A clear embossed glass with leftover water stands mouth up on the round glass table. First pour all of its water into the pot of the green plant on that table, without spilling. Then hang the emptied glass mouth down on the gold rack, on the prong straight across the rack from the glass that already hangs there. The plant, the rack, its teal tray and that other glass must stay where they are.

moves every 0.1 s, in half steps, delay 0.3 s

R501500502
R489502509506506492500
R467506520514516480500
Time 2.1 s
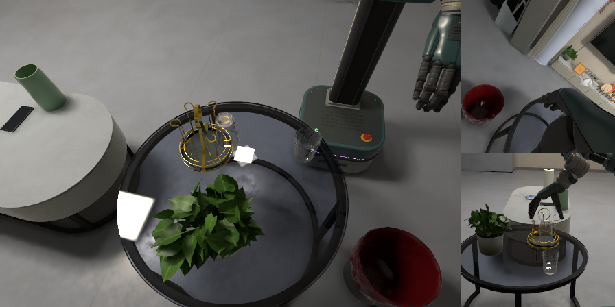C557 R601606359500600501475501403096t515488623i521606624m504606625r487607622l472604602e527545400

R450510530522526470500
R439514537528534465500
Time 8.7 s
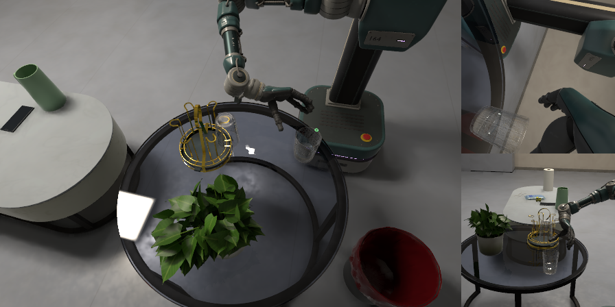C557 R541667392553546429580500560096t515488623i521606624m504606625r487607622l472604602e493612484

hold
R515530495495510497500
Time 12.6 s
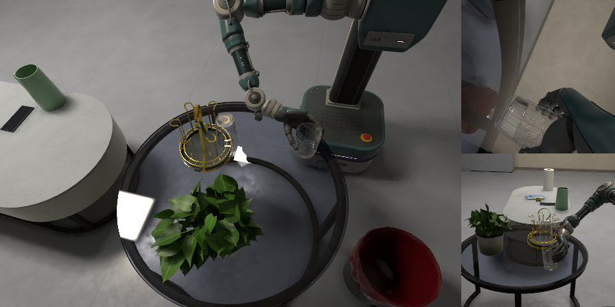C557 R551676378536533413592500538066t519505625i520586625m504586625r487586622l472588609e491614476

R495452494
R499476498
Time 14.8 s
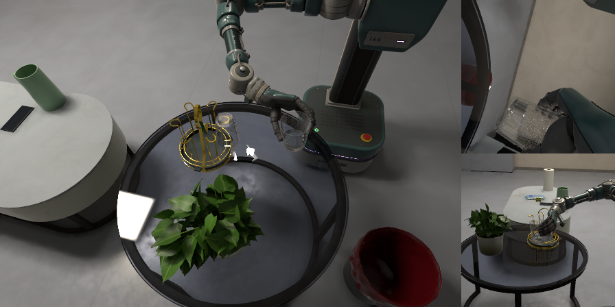C557 R533648362522540411598488519066t515504624i521585625m504586625r488586622l473589609e491611476

R444450429521522482500
R446452425521520479500
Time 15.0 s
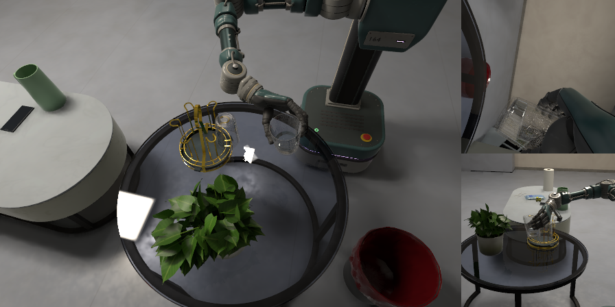C557 R525642355517545413598482510066t515504624i521585625m504586625r488586622l473589609e491610471

R446454425522520476500e507468423
R449456425523518475500
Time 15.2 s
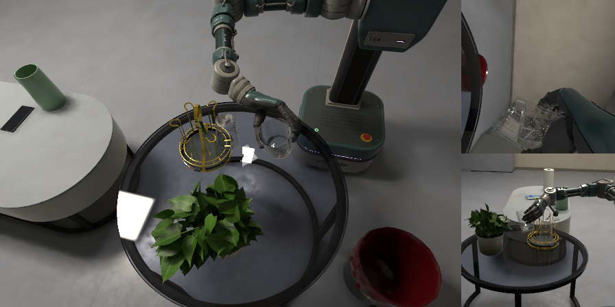C557 R519638347513551415597475500066t515504624i521585625m504586625r488586622l473589609e491609465

R450454427523518475500t499545491m501488498r500494500l499498501
R454460429522516473500
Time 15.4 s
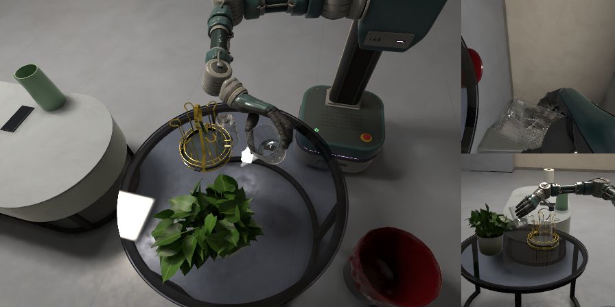C557 R513633339512557419594468491066t515504624i521585625m504586625r488586622l473589608e491606457

R457460432520516475500
R465466441519514476500
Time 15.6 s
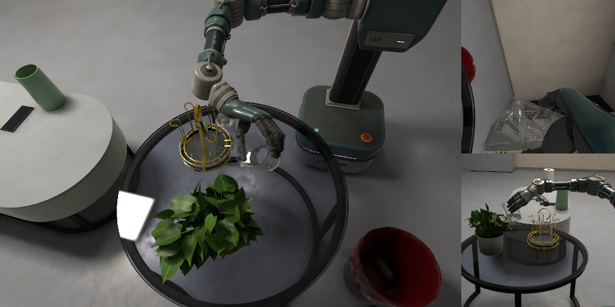C557 R507629331513563423590460482066t515504624i521585625m504586625r488586622l473589608e493603448

R471470454519512479500
R481478469514510483500
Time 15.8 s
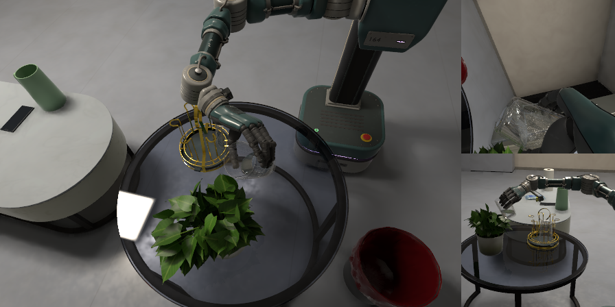C557 R502625324515567428584453474066t515504624i521585625m505586625r488586622l472590609e496601438

R490482482508508485500t500545491i500478497m500488498l499498501
R496490493505504490500
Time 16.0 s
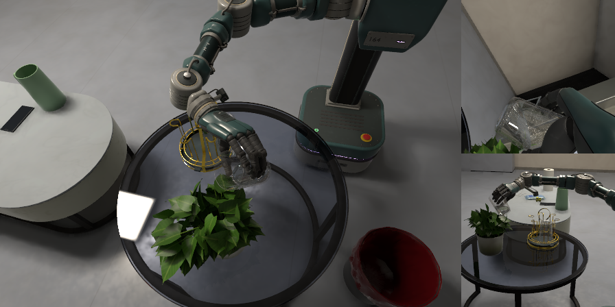C557 R499623319517570431580449468066t515504624i521585625m505586625r488586622l472590609e497600434

hold
Rt501545491l500498500
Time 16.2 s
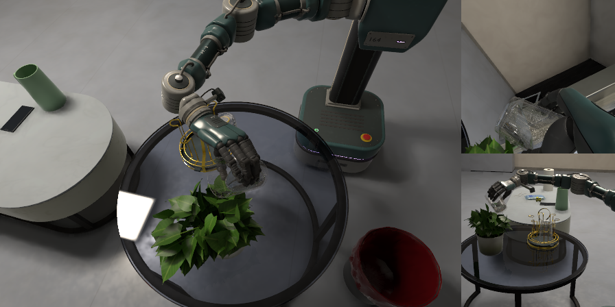C557 R497620315520573435574445461066t515504624i521585625m505586625r488586622l472590609e501599426

hold
hold
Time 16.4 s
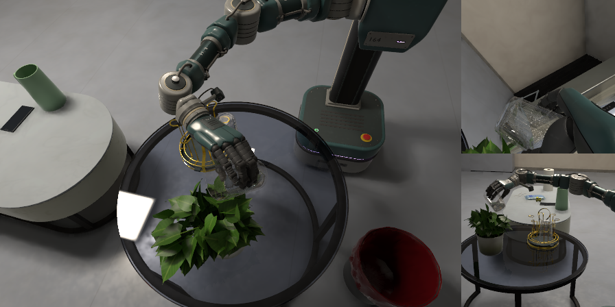C557 R496620314522574436572443460066t515504624i521585625m504586625r488586622l472591609e502599425

R503496503
Rl500497501
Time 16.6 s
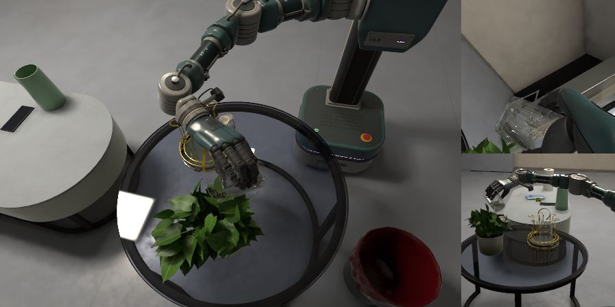C557 R496620314522574436572444460066t515504624i521585625m504586625r488586622l472590609e502599425

R504494505
hold
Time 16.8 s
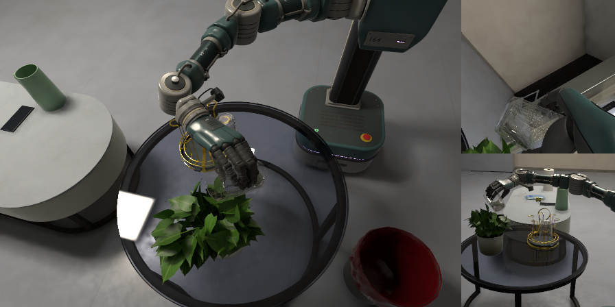C557 R496620314522574436572444460066t515504624i521585625m504586625r488586622l472590608e502599425

hold
Rt501545491l499499500
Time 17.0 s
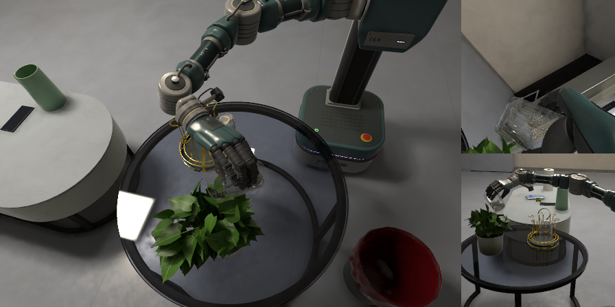C557 R496620314522574436572444460066t515504624i521585625m504586625r488586622l472589609e502599425

hold
hold
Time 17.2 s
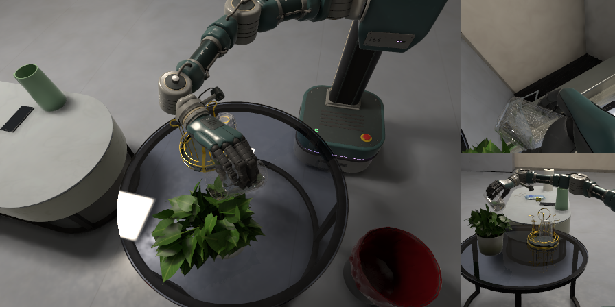C557 R496620314521574436572444460066t515504624i521585625m504586625r488586622l472589609e501599426

hold
Rt502545491l500498501
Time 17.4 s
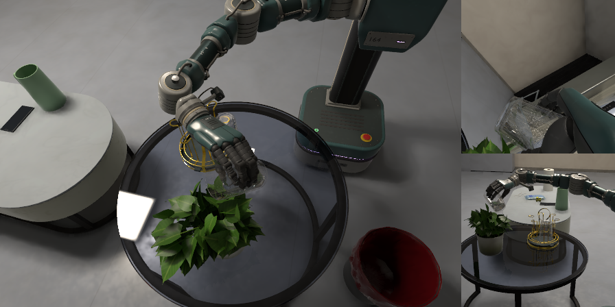C557 R496620314521574436572444460066t515504624i521585625m504586625r488586622l472589609e501599426

hold
hold
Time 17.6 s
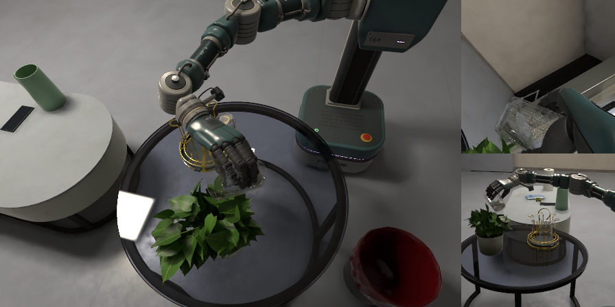C557 R496620314522574436572444460066t515504624i521585625m504586625r488586622l472589608e501599426

hold
Rl499499500
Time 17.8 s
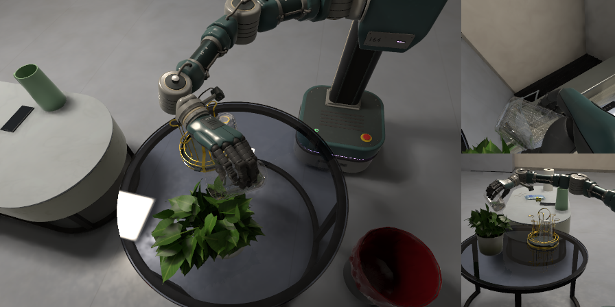C557 R496620314522574436572444460066t515504624i521585625m504586625r488586622l472589608e501599426

hold
hold
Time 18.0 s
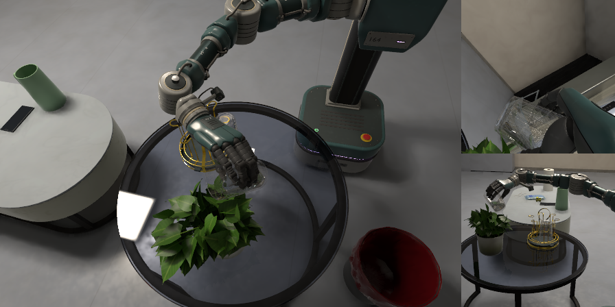C557 R496620314522574436572444460066t516504624i521585625m504586625r488586622l472589609e501599426

hold
hold
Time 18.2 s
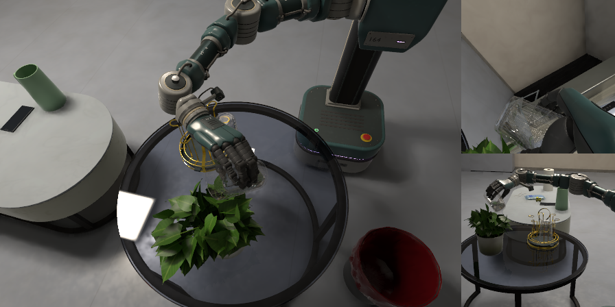C557 R496620314522574436572444460066t516504624i521585625m504586625r488586622l472589609e501599426

hold
hold
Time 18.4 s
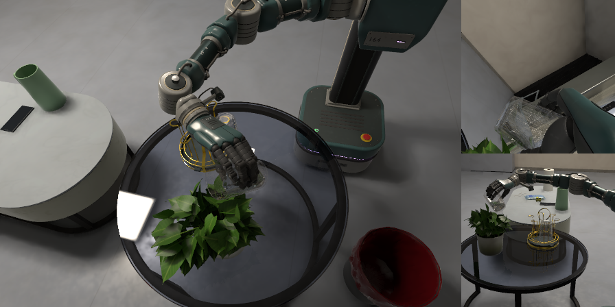C557 R496620314522574436572444460066t516504624i521585625m504586625r488586622l472589608e501599426

hold
R501496502505502493500
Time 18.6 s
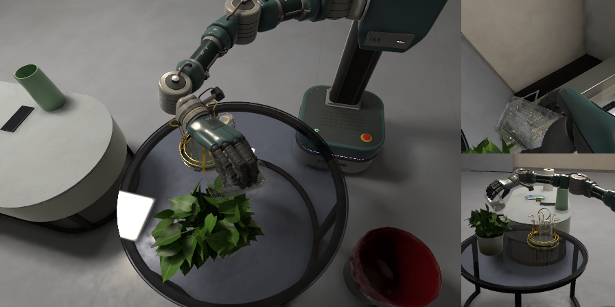C557 R496620314522574436572444460066t516504624i521585625m504586625r488586622l472589608e501599426

R502496499507504486500
R503500497510506481500
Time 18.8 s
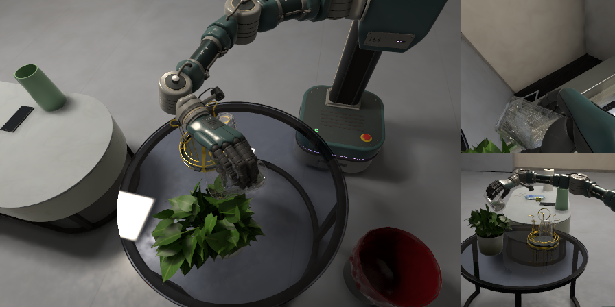C557 R496620314522574436572444460066t516504624i521585625m504586625r488586622l472589608e501599426

R503504497511506480500
R502510499512506477500
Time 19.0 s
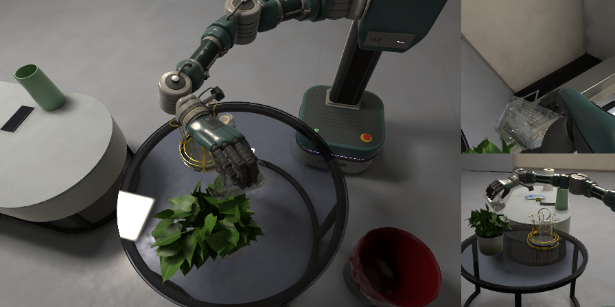C557 R496619314523574437570442458066t516504624i521585625m504586625r488586622l472589608e502600425

R502512499513508475500
R506508500512508477500
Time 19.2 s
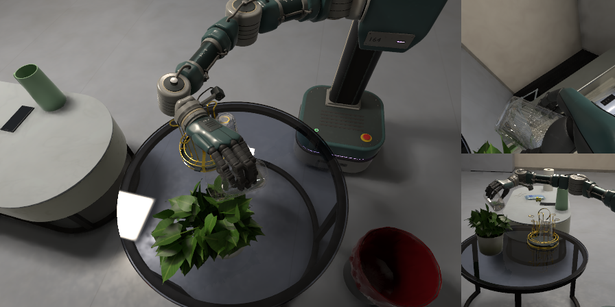C557 R496620314526574438566440455066t516504624i521585625m504586625r488586622l472589608e502600424

R513502502510506478500
R518498506508504482500
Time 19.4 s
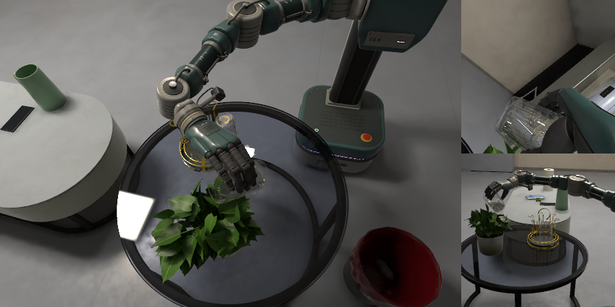C557 R496621313531575441560437451066t516504624i521585625m504586625r488586622l472589608e503601423

R522498507507504486500r501494500l501499500
R521496509504504489500
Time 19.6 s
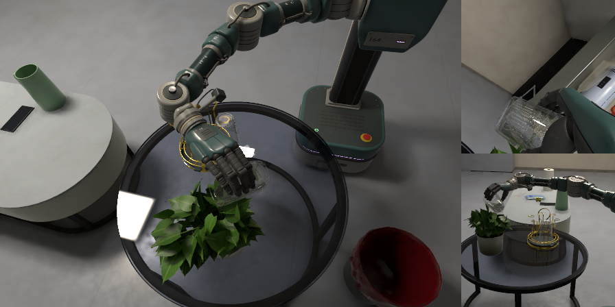C557 R497623313537574444551433446066t516504624i521585625m504586625r488586622l472589608e502603423

R518494508504502489500
R514494504503502492500
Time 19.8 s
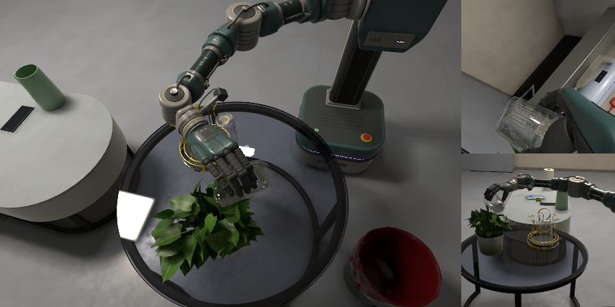C557 R499623313541573446546432443066t516504624i521585625m504586625r488586622l472589608e501603425

R510494502503502492500
R505494503503502492500
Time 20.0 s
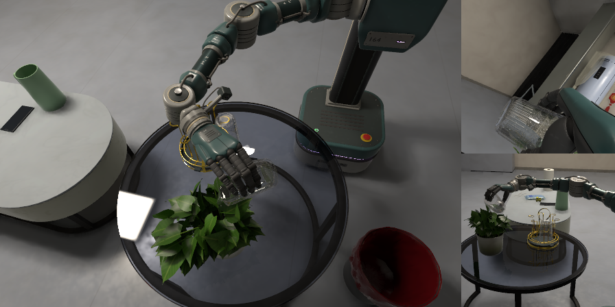C557 R501623314543572446542431441066t516504624i521585625m504586625r488586622l473589608e500603427

R505494503503502492500
R504494502503502492500
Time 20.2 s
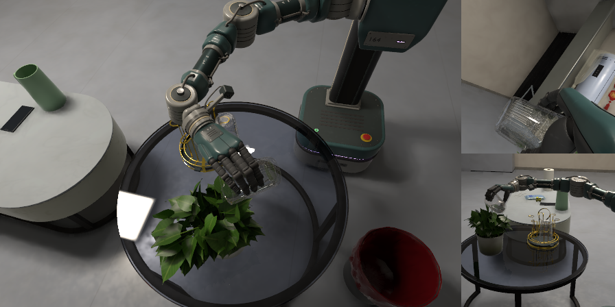C557 R502622314545572447540431440066t516504624i521585625m504586625r488586622l473589608e500603428

R503494500503502492500
R502496499502502493500
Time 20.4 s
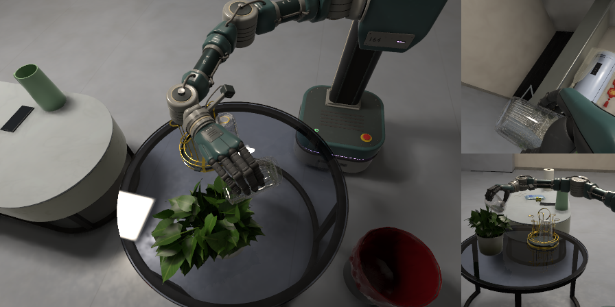C557 R502622314547571447537430439066t516504624i521585625m504586625r488586622l473589608e500603428

R502496499502504496500
R500496500502504496500
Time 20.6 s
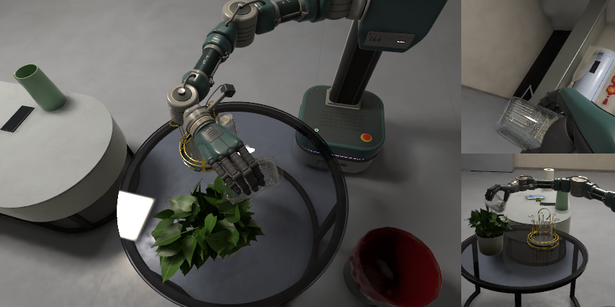C557 R503622314549570448534430438066t516504624i521585625m504586625r488586622l473589608e500603428

R501494502502502496500i499477497l499499500
R500494500502502496500
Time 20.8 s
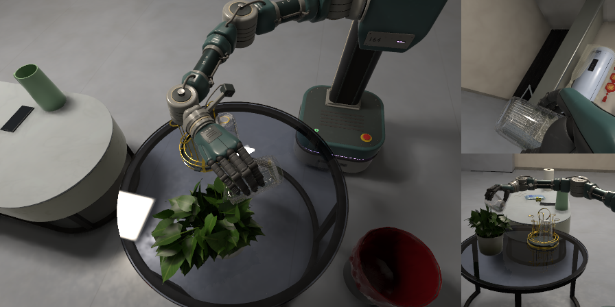C557 R503622314550569448532429437066t516504624i521585625m504586625r488586622l473589608e500603428

R503496500502502496500
R501496502l499498501
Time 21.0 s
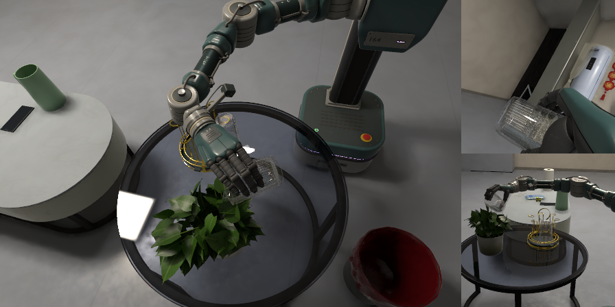C557 R502621314550569448530429436066t516504624i521585625m504586625r488586622l473589608e500603428

R501496502500500497500
R500494500500502497500
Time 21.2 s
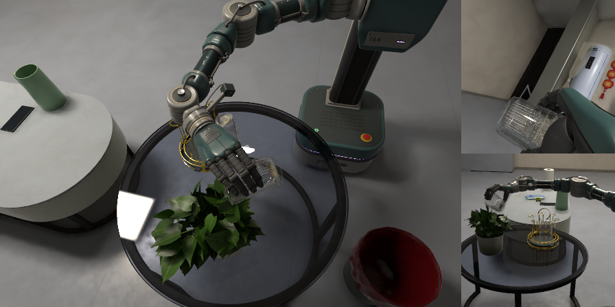C557 R502621313551569448529429435066t516504624i521585625m504586625r488586622l473588608e500603428

Rt502545491l500499500
R501496502502500499500
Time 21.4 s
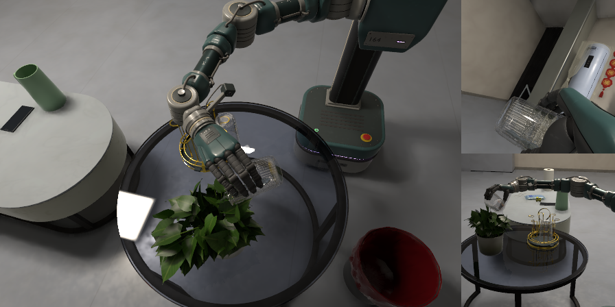C557 R502621313551568448528429435066t516504624i521585625m504586625r488586622l472588608e500604428

R501496502502500496500
R503496500502502496500
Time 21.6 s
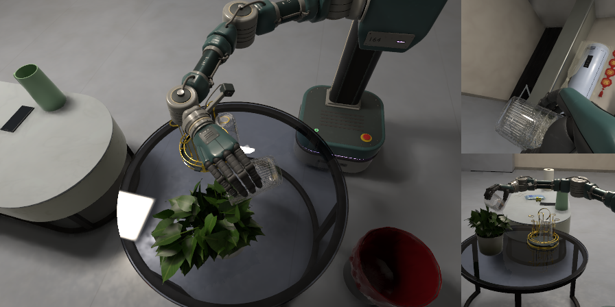C557 R502621313552568448526429435066t516504624i521585625m504586625r488586622l472588609e500604428

R501496502
R501496502502502499500
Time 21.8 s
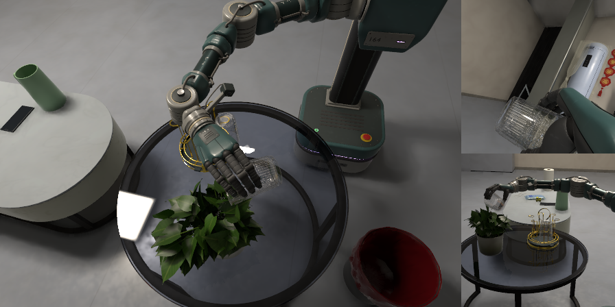C557 R502621313552568448526429434066t516504624i521585625m504586625r488586622l472588608e500604427

R500496500500502497500
R500496500502502496500
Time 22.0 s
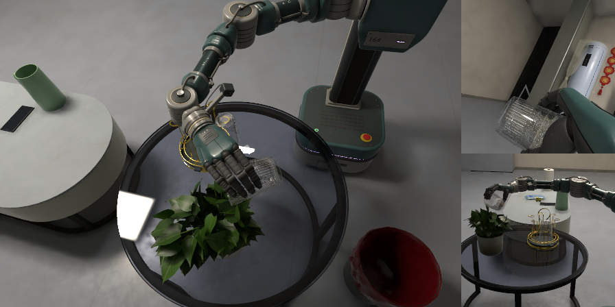C557 R502621313553567448524429434066t516504624i521585625m504586625r488586622l472588608e500604428

R500494500502502496500
R502494499502502496500
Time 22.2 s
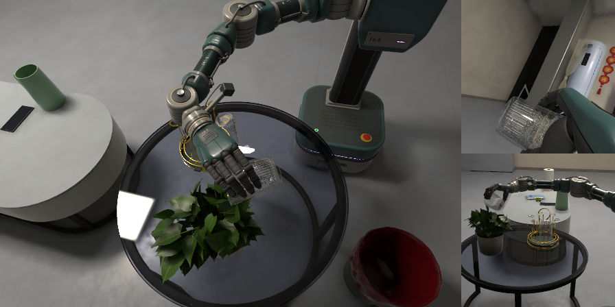C557 R502621313553567448524430433066t516504624i521585625m504586625r488586622l472588608e500604428

R499494498502504493500
R497494497504504489500
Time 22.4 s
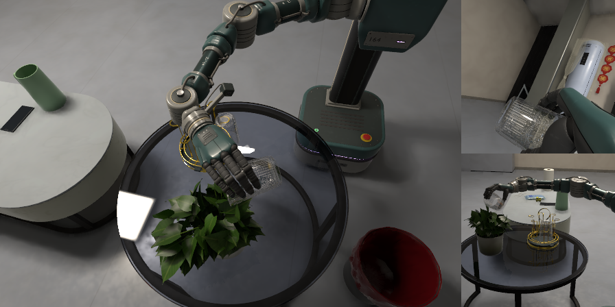C557 R502620313554567448522430433066t516504624i521585625m504586625r488586622l472588608e500604427

R495492497504506486500
R493490492504508483500
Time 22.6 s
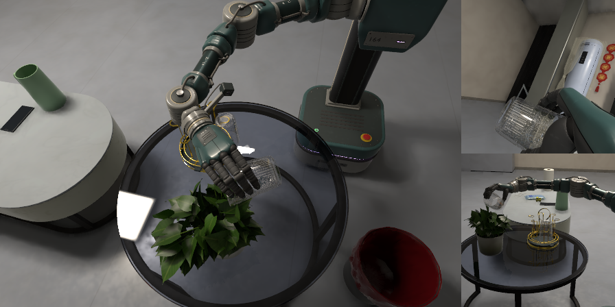C557 R501620312554566448520430432066t516504624i521585625m504586625r488586622l472588608e500604427

R489488491506510479500
R487486491506510474500
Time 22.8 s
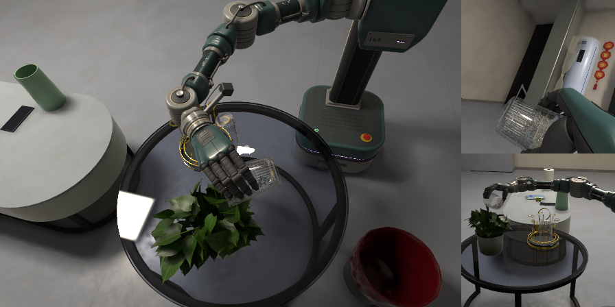C557 R501620312556564448516430431066t516504624i521585625m504586625r488586622l472588608e500604427

R482486492506512471500
R481488493506512471500
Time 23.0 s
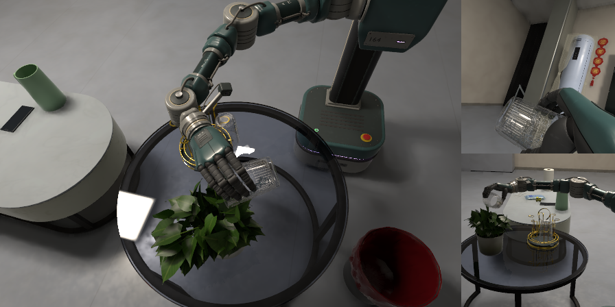C557 R500619311559561447509430429066t516504624i521585625m504586625r488586622l472588608e501605426

R479488494506510471500
R476488497505506469500
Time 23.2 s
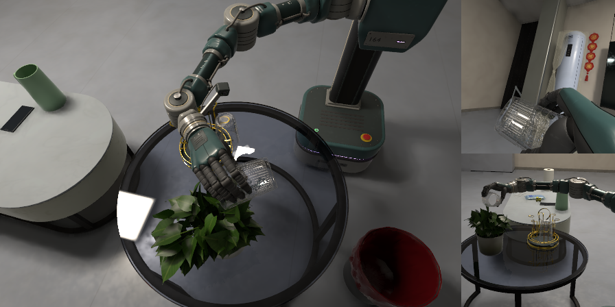C557 R498617309563556446499431427066t516504624i521585625m504586625r488586622l472588608e501605425

R479490500503504473500
R489494502501502483500
